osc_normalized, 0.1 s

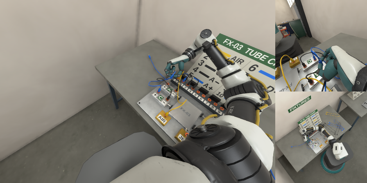R 357 -394 108, -56 46 -68, 60 80 5, 2, tips 18 34 107, 19 57 108, 7 45 63, -11 43 55, -22 42 51. Base. Head -27 48. Camera 142 -41 487, 46 -30 -84, -45 -89 7

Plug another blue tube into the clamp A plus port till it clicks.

[-0.002, -0.002, -0.050, -0.006, 0.017, -0.020, 1.00, 0.001, 0.014, -0.008, 0.002, -0.009, -0.004, 0.000, 0.000, 0.000, 0.000, 0.000, 0.000, 0.000, 0.000, 0.000, 0.000, 0.000, 0.000, 0.000, 0.000]
